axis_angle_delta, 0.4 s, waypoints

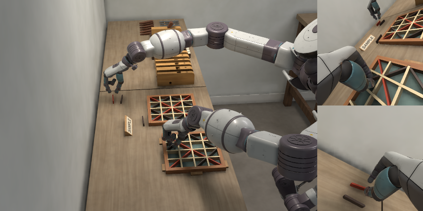R 1041 -376 56, 8 0 -100, 99 -9 8, 5, tips 22 40 153, 24 76 155, 9 54 93. L 765 75 35, 8 -6 -99, -82 57 -10, 0, tips 22 -47 154, 25 -70 155, 9 -54 83. Base. Camera 898 1373 1109, -5 -83 -55, -100 7 -2

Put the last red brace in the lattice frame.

right position: 0.0 0.0 0.0; gripper: 0.5; thumb: 0.0 0.0 0.0; index: 0.0 0.0 0.0; middle: 0.0 0.0 0.0
left position: -0.1 0.0 -0.2; rotation: 0.28 -0.17 -0.95 0.7; thumb: 0.2 -0.5 -0.1; index: 0.1 0.5 -0.1; middle: 0.0 0.0 0.0
base: 0.0 0.0 0.0
